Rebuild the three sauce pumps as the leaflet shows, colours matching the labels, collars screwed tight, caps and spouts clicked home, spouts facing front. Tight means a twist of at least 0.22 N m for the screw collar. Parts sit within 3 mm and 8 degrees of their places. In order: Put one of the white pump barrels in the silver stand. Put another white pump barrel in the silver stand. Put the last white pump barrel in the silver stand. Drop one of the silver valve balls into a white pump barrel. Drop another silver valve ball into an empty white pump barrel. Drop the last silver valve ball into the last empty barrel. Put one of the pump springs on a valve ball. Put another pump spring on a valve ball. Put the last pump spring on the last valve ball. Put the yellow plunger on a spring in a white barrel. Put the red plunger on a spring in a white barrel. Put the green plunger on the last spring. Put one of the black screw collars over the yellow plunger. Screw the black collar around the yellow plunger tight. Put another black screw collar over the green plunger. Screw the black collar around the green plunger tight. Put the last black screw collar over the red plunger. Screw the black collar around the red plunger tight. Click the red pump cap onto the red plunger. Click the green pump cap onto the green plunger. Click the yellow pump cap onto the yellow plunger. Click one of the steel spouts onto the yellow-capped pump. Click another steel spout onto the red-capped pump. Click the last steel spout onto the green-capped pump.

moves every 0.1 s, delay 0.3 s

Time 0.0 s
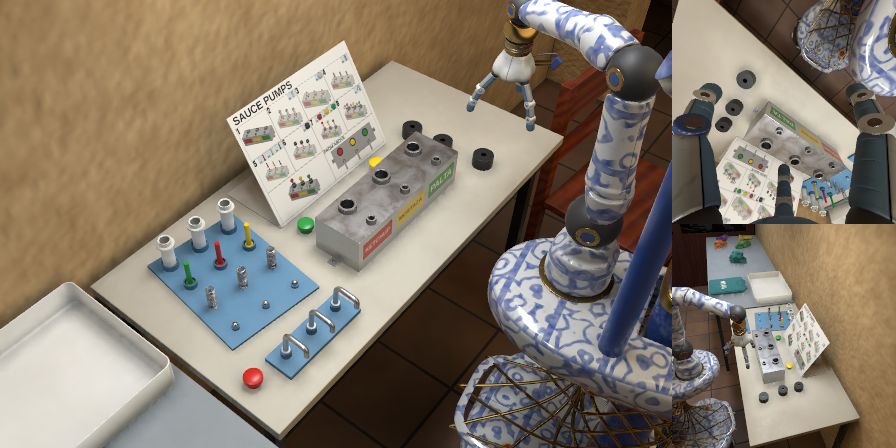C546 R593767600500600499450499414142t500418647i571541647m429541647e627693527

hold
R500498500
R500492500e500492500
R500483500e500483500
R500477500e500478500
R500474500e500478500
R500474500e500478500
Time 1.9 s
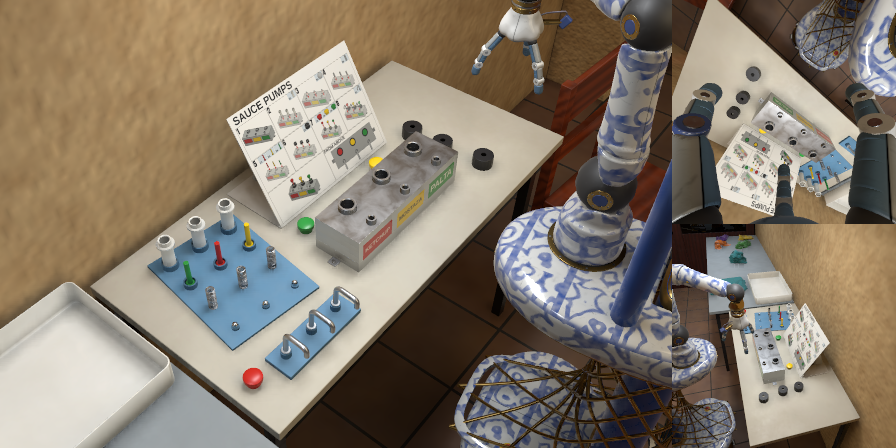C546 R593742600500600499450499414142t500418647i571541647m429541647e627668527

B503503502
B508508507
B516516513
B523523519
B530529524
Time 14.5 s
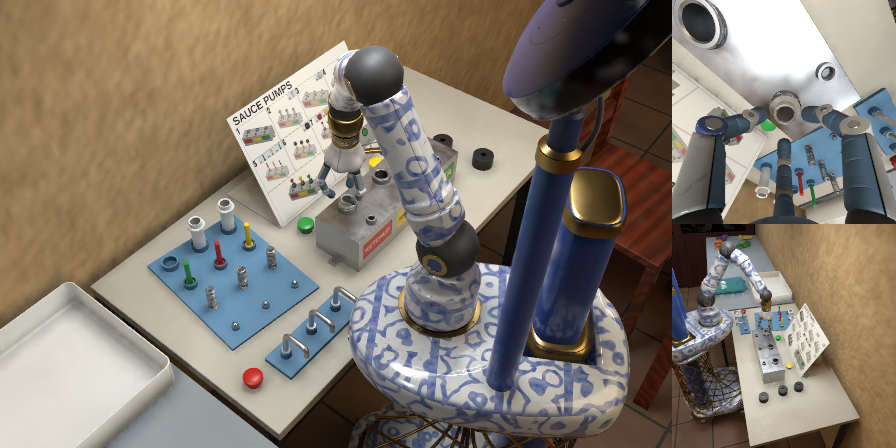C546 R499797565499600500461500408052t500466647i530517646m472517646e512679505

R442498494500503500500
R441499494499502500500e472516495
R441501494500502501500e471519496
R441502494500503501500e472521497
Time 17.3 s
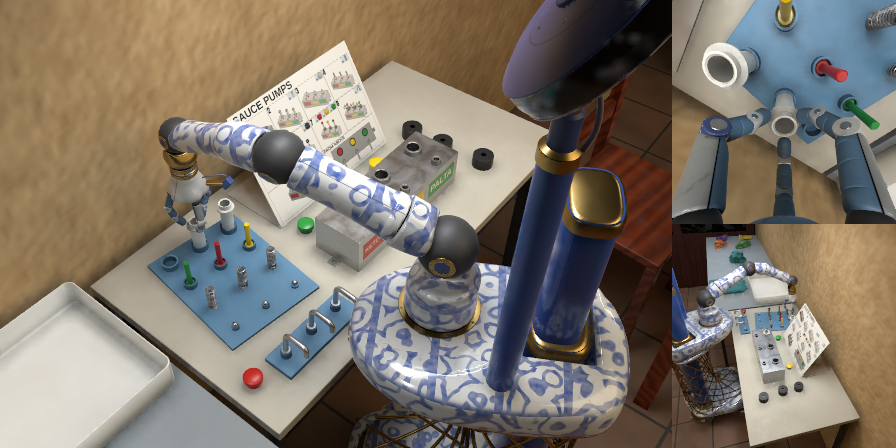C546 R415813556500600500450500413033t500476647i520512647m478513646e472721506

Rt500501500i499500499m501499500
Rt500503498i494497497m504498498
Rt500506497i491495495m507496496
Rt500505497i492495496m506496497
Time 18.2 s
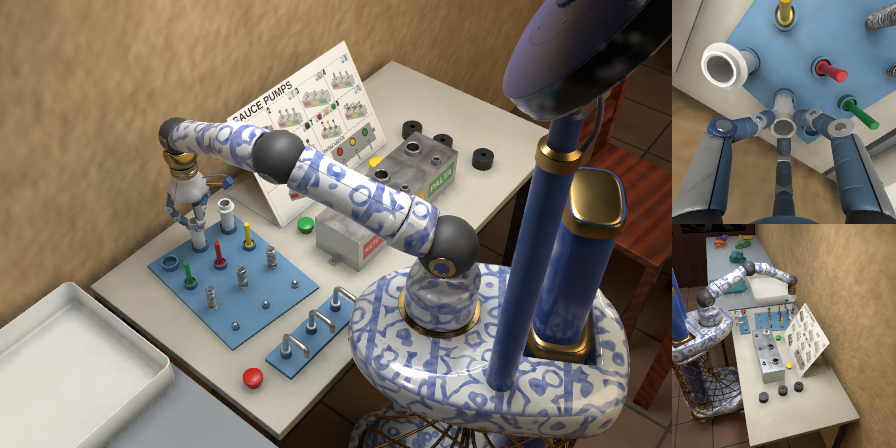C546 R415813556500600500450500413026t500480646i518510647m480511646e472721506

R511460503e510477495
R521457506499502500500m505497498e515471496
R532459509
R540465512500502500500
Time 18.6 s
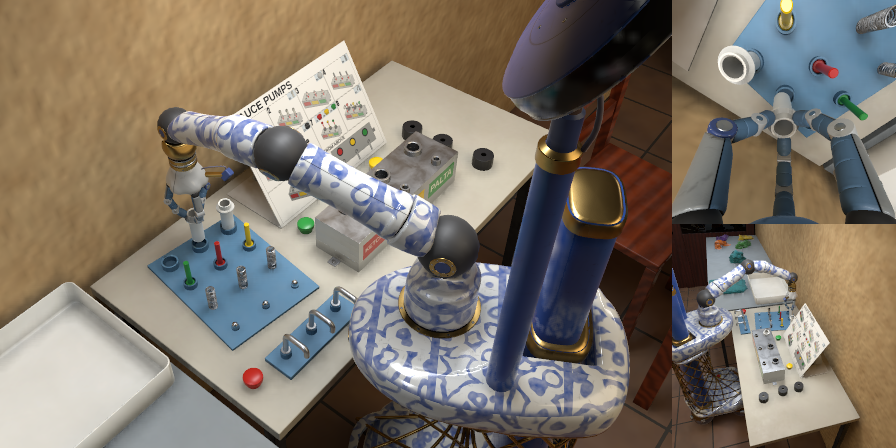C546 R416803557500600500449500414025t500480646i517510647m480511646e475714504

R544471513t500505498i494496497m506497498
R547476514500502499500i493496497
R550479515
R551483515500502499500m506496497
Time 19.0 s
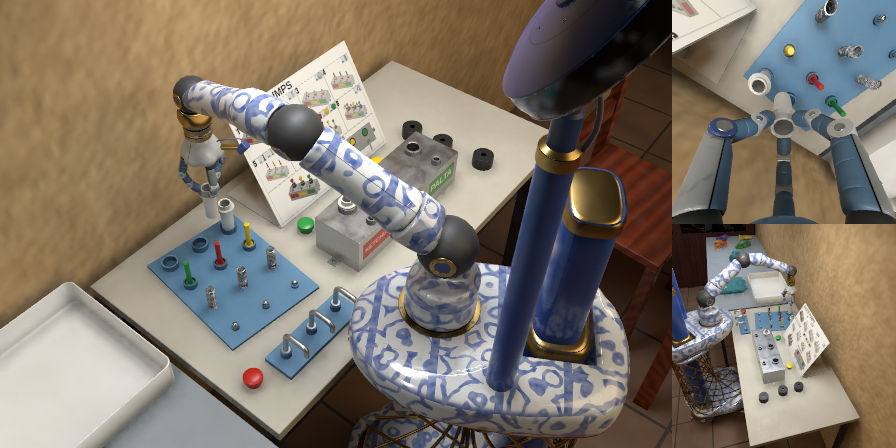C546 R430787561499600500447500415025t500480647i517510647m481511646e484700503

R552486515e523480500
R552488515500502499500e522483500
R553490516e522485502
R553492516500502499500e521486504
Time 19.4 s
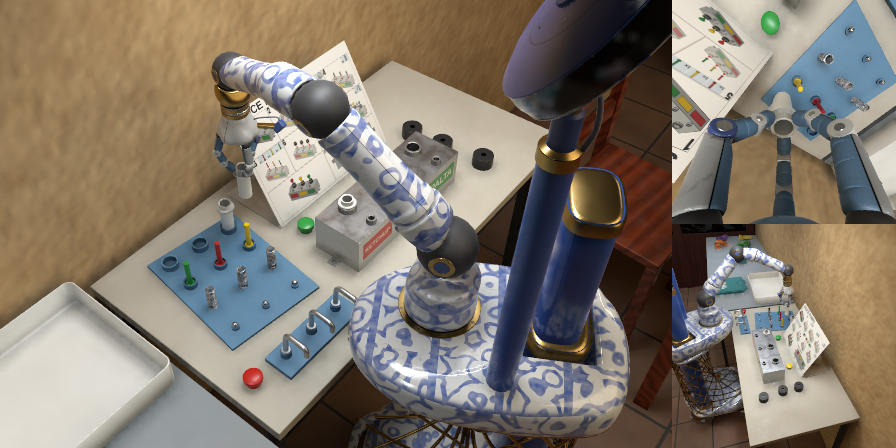C546 R450779567499600500445500417025t500480646i516509647m481511646e495689503

R553494516i495496498m505497498e520488505
R553495516500502499500t500506498i494496497m506497498
R553497516500502500500t500504498i496497498m504498498
R553498516500502500500m503497499
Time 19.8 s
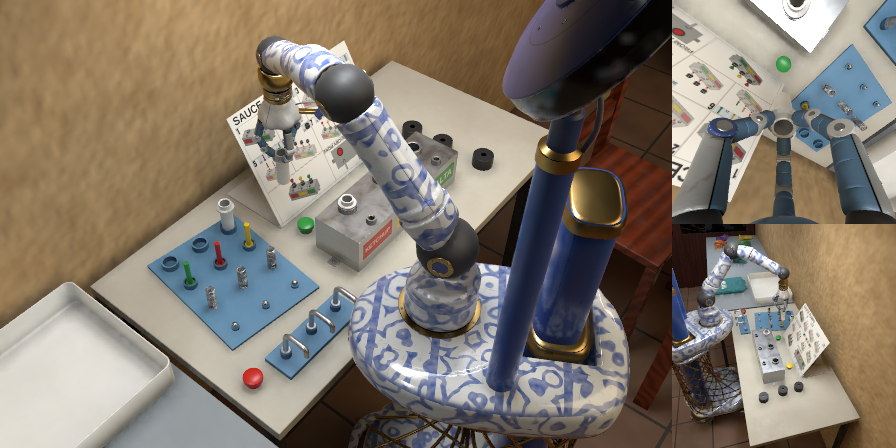C546 R472775574499600500443500418025t500480646i516509647m481511646e504683504

R553500516500502499500
R553502515500502499500i495497498m504497499
R553505515500502499500e511500512
R551508515e508503515
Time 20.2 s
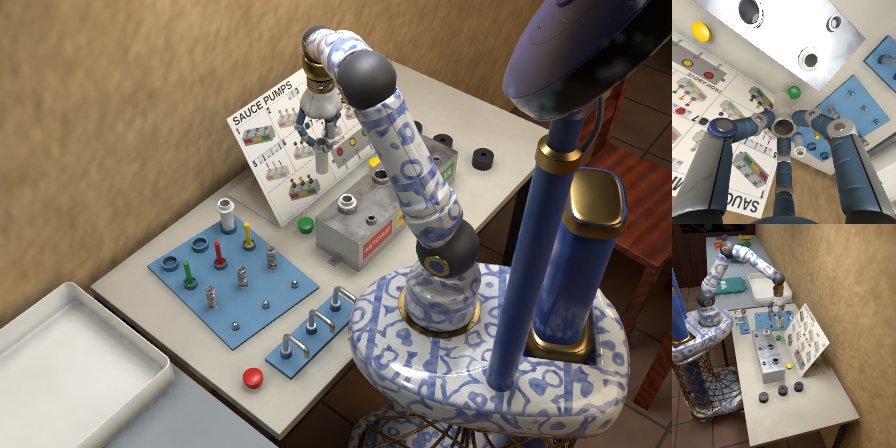C546 R494774581499600500441499419025t500480646i517509647m480511646e513680507

R547511514500501499500e507505517
R535514511500501500500
R521514506500501500500
R509509503
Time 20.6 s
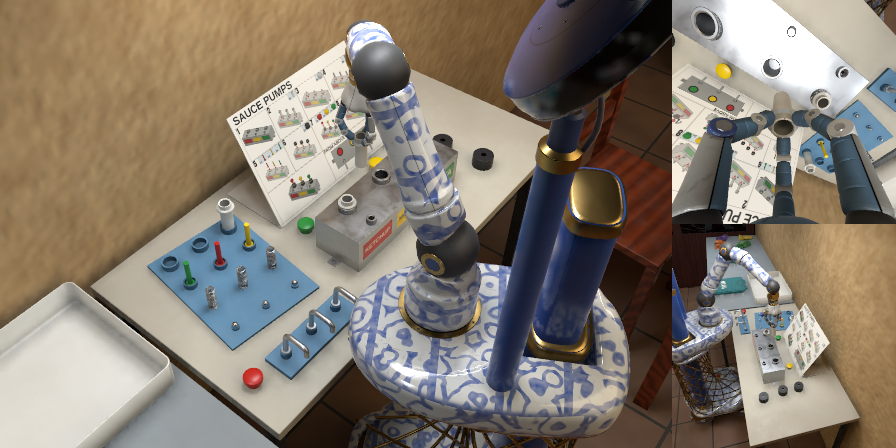C546 R516776587500600500439500421025t500480646i517509647m480511647e517681514

hold
R500500500
hold
hold
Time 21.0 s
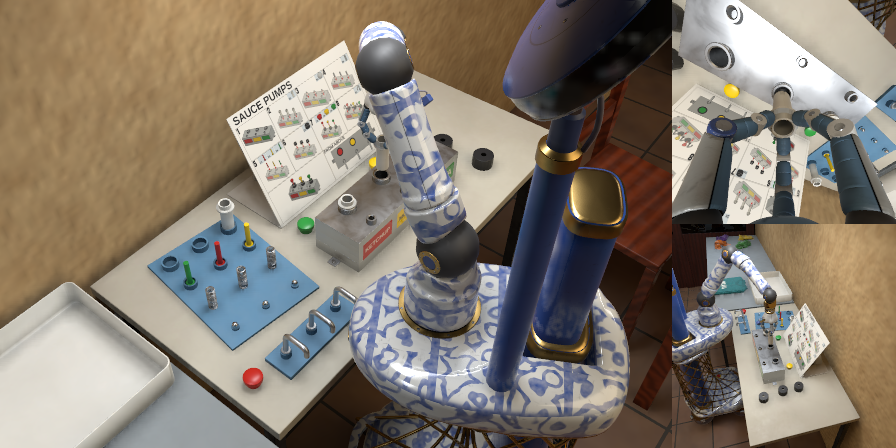C546 R524781590500600499438499421025t500480646i517509647m480511647e518682517

hold
hold
R500508500499500501500
R500516500498500502500
R500521500
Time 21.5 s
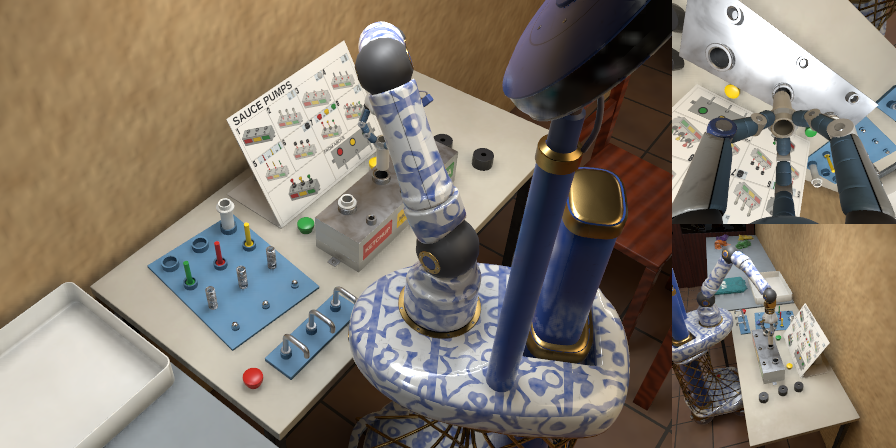C546 R524781590500600500438500421025t500480646i517509647m480511647e518682517

R500524500i496497499m505497498
R500531500
R500537500
R500535500i495496497m506496497
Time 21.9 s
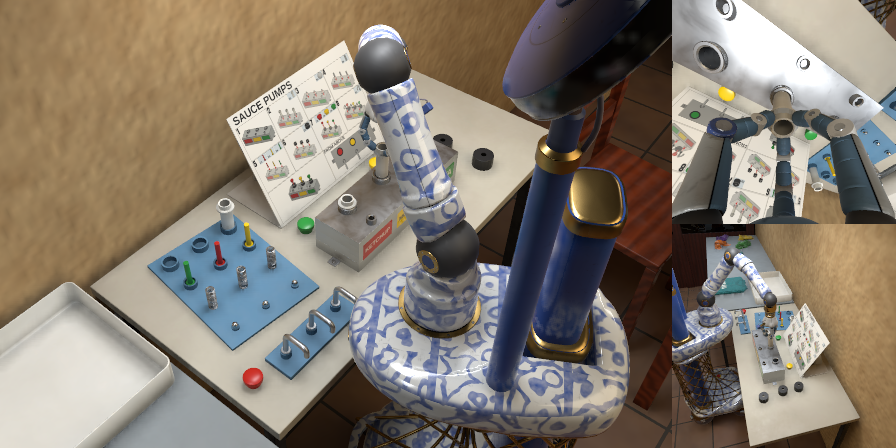C546 R524789590498600498438497421025t500480646i517510647m480511647e517685521

R500527500t500505498i494496497e493512512
R500515500
Ri495497498m505497498
R500501500t500504499i497498499m504497498
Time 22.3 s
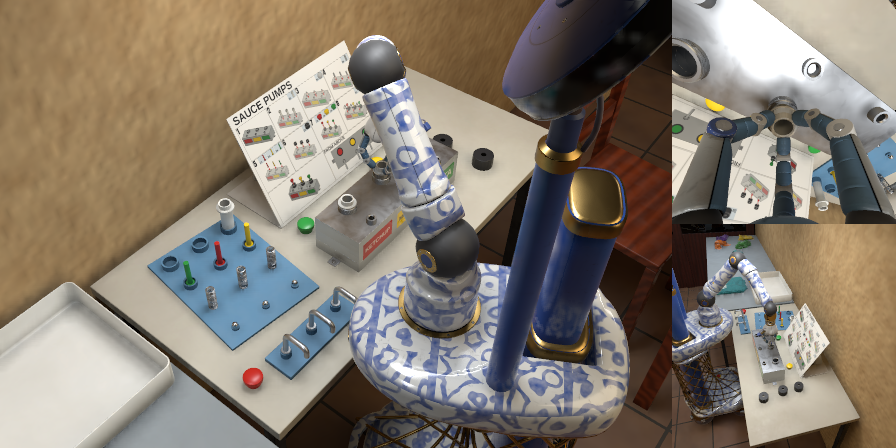C546 R524803590498600497438497422025t500480646i517509647m481511646e514690528

Rt500505498i496497498m505497497
Rt500504498i497498498m504497498
Rt500502500i499499500m502499500
Rt500499500i500500501m500500501
R500500499500499500500t500499500i501501500m499501500
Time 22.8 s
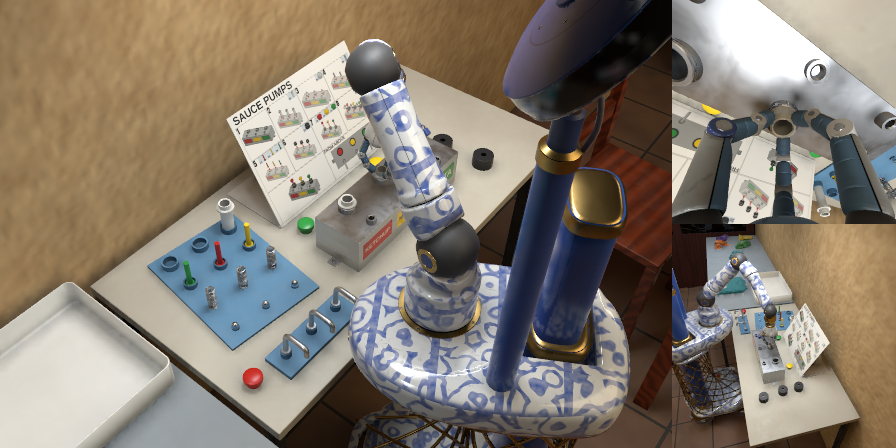C546 R524804590498600498438497422025t500479646i516509646m480510646e513691528

Rt500498500i502501500m498501500
R500500500t500498500i503502500m498502500
R499497500t500494499i508504500m494504500
R498485499500501500500t500488499i514508500m490507500
R495474498t500488500i512507500m490506500
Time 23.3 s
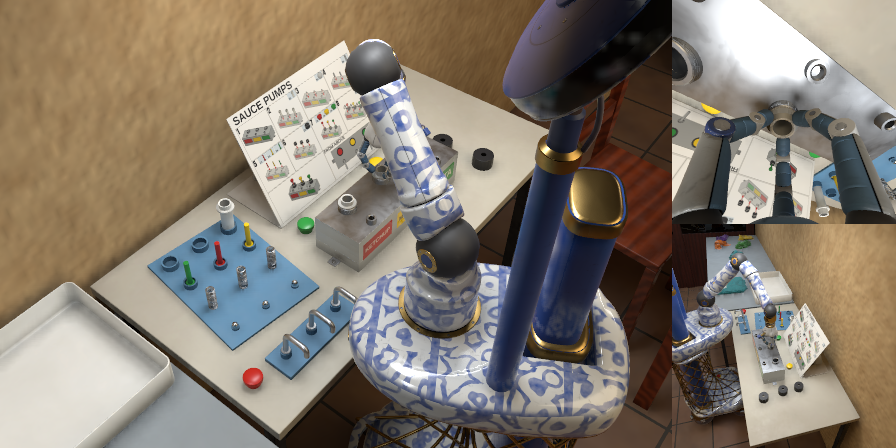C546 R524804590498600498439497421029t500477647i518510646m479511646e513691528

R479471495500502500500m494504500
R462477493500503500500
R449484491500503499500
R445489490500502499500e479501482
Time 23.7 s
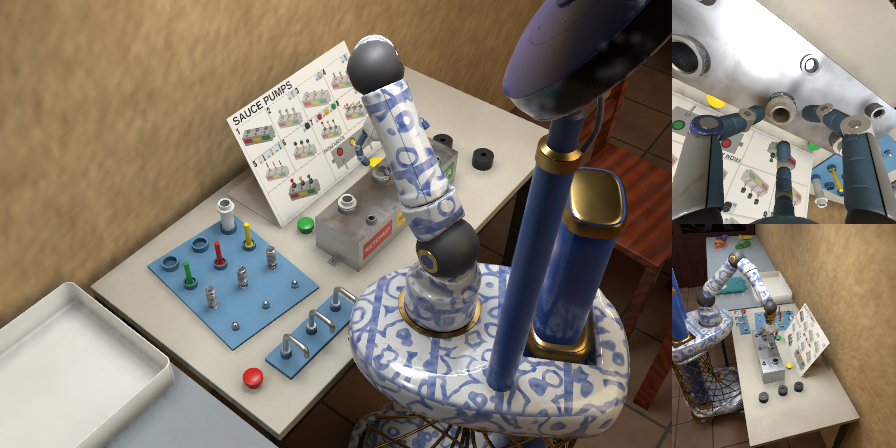C546 R520796589498600498437497422055t500465646i530517646m469517646e514687523

R444493489500502500500e477504484
R443496489500503500500
R443498489500503500500
R443500489500503500500
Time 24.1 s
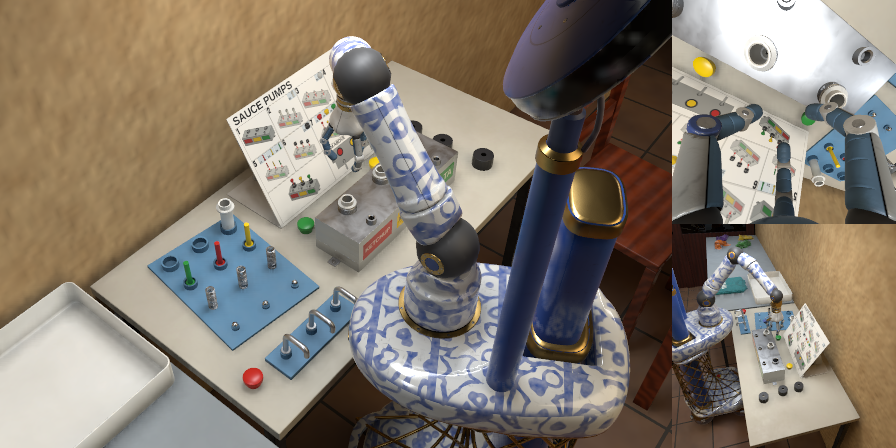C546 R498791584499600499435498424057t500464646i531518646m468518646e506687515

R444501489500503501500
R444503489500503501500e476516492
R443505489501503500500
R444507489501503500500
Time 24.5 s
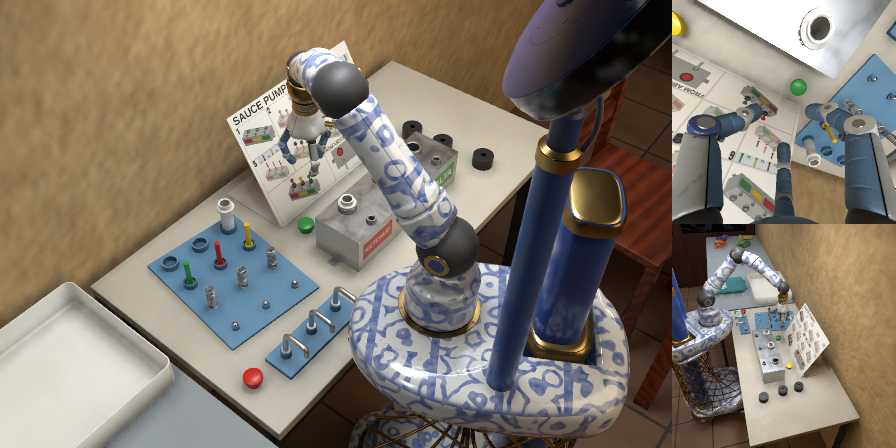C546 R474790580500600499431499427057t500464646i532518646m468518646e497691511

R444510489
R446514490500502501500
R449519490500503500500
R453524491501503500500
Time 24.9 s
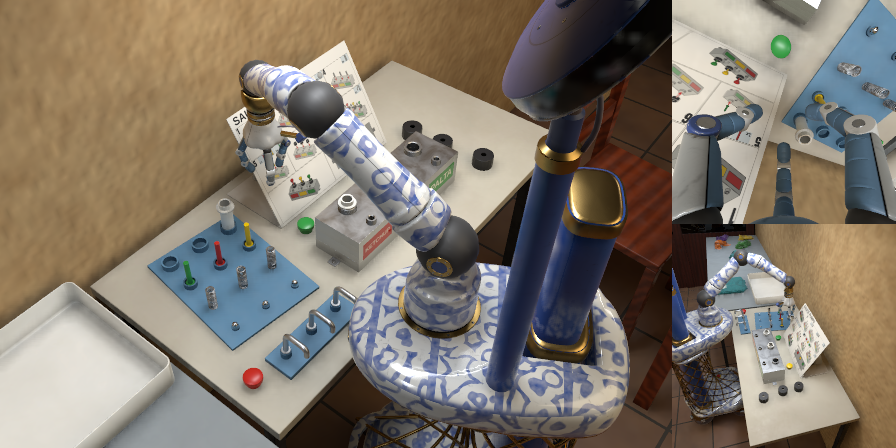C546 R451793575500600500428500430057t500464646i532518646m468518646e487700509

R468525494501502501500
R483522497e489519501
R494513500
hold
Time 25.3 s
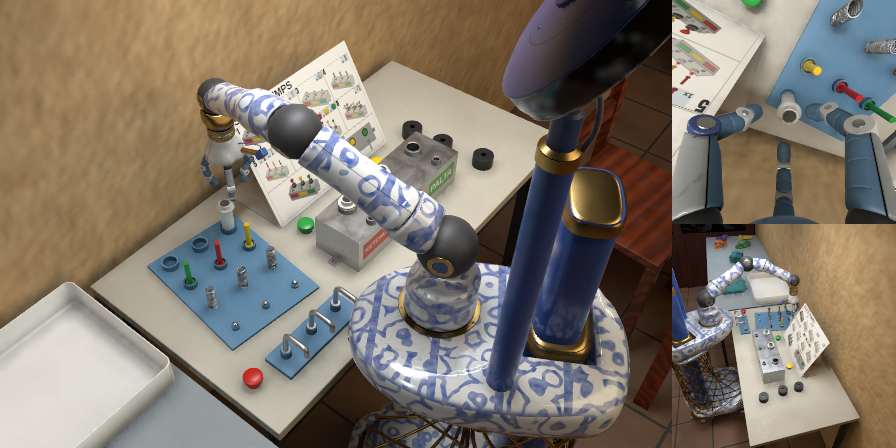C546 R432803571501600500426501433057t500464646i532518646m468518646e478712510

hold
R501500500
hold
hold
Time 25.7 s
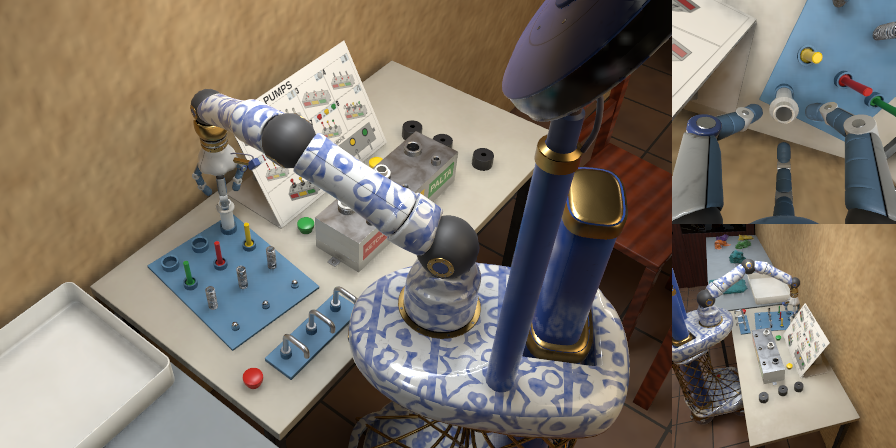C546 R431806571500600500426500433057t500464646i532518646m468518646e477715510

hold
R500504500t500505500i496498500m504498500
R500508500
R500512500m504498500
R500513500t500504500i496498500m504498500
R500511500t500504500m504498500
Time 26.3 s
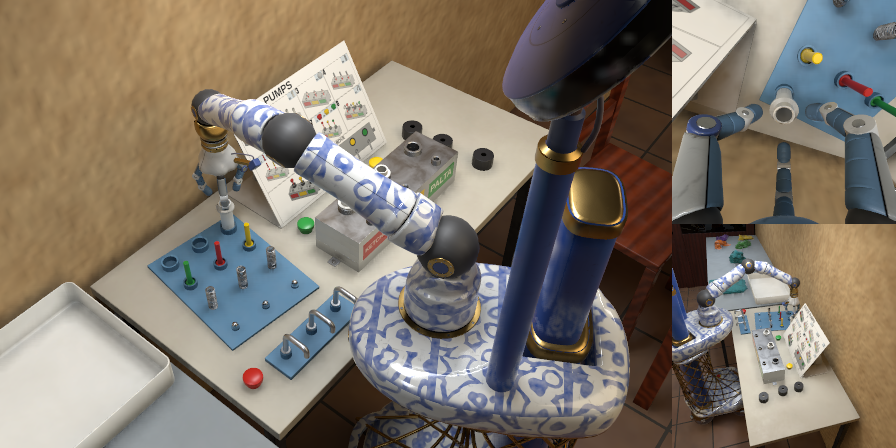C546 R431807571500600500426500433053t500466646i530517646m470517646e477716510

R500508500t500504500i496498500m504498500
R500504500t500504500i496498500m504498500
Rt500504500m504498500
Rt500504500i497498500m504498500
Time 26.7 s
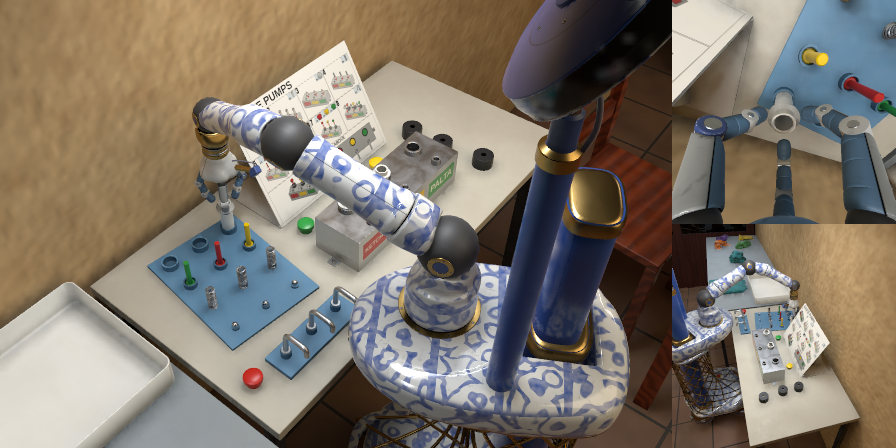C546 R431812571500600500426500433043t500471646i526515646m475515646e476718510

Rt500504500i497498500m504498500
Rt500504500i497498500m504498500
Rt500504500i496498500m504498500
Rt500504500m504498500
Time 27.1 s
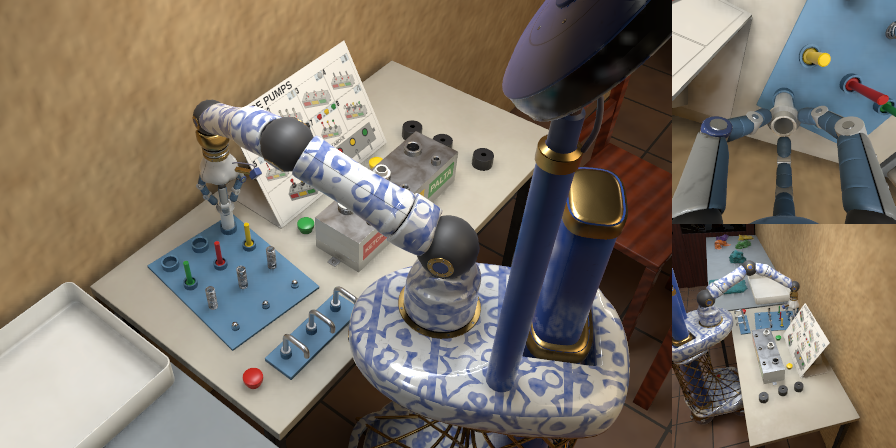C546 R431813571500600500426500433033t500476646i522513646m479512646e476718510

Rt500501500i499500500m500499500
Rt500503498i496498498m505497497
Rt500505498i493496497m507495497
R500498500t500505498m507496497
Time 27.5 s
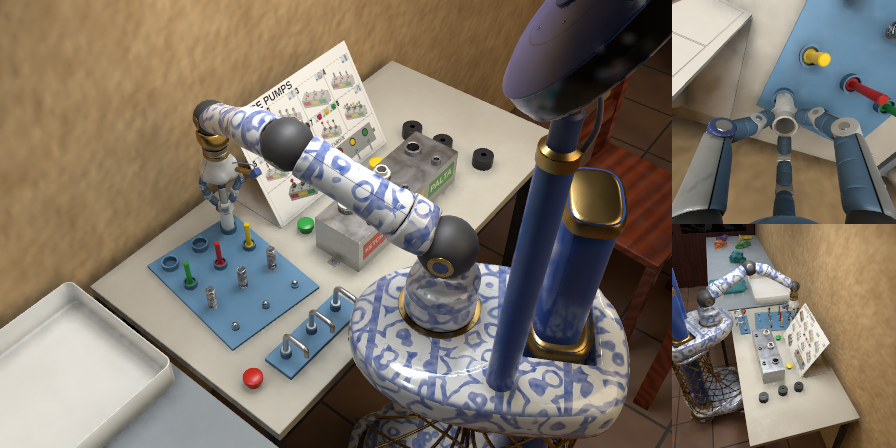C546 R431813571500600500426500433027t500480647i520511647m482511647e476718510

R500489500t500505498
R502477500
R510466500500501500500
R521460500500502499500t500505498
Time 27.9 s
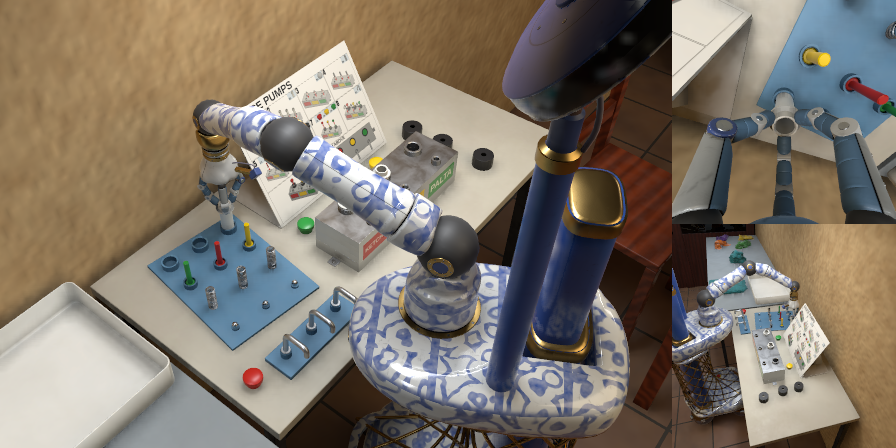C546 R431812571500600500426500433026t500480646i519511646m482510646e476717510

R534462501500502499500e517467489
R544467502499502500500e520466489
R550472503499503500500e523467491
R553476504500503499500
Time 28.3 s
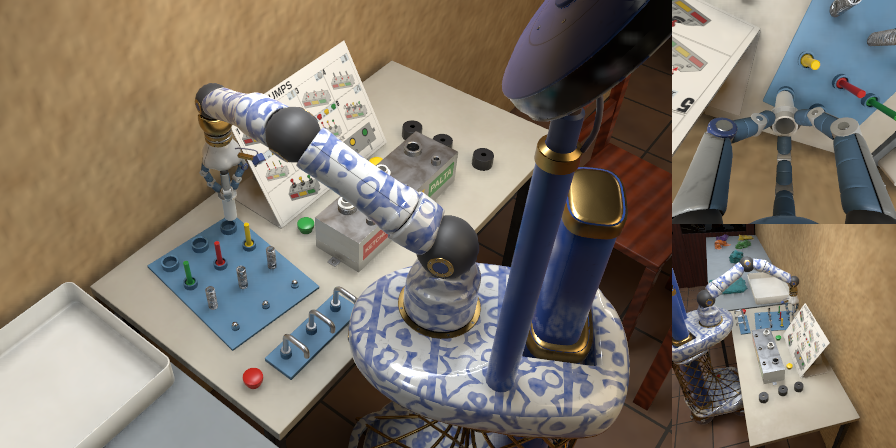C546 R436798571500600501425501434026t500480646i519511646m482511646e482705507

R554480505500502499500
R555483507499502499500
R556485510499503499500
R556487513500503499500
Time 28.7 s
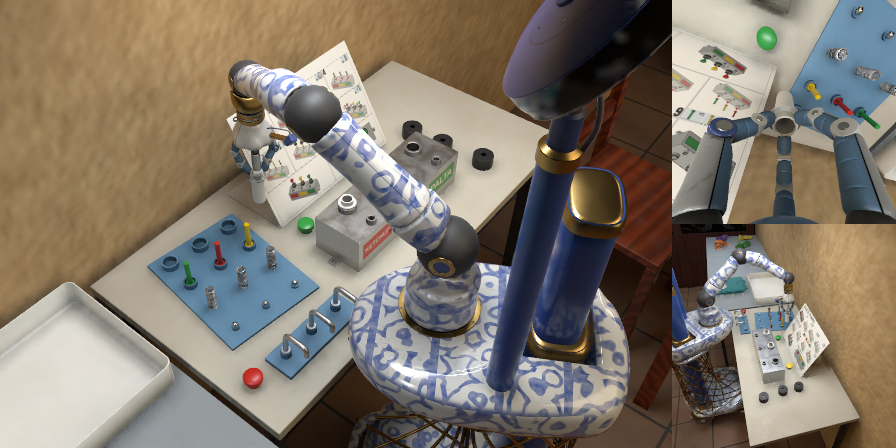C546 R457787572499600501422500437026t500480646i519511646m482511646e492692504

R555488514500502499500e520488505
R555489517500502499500e518491507
R554490519500502499500e517494511
R553492521500503499500e516497514
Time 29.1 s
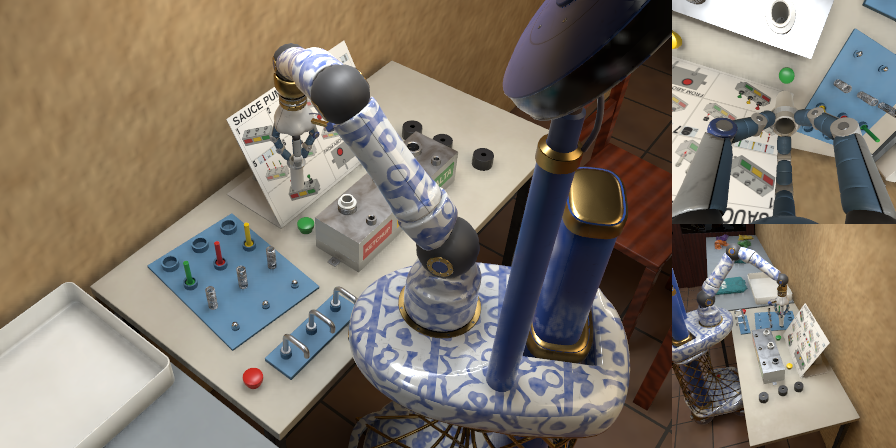C546 R480781577499600500420500440026t500480646i519511646m482511646e503685506

R552493524500503499500e514500517
R551494526e512503521
R550496528500502500500e511506524
R550497530500503500500
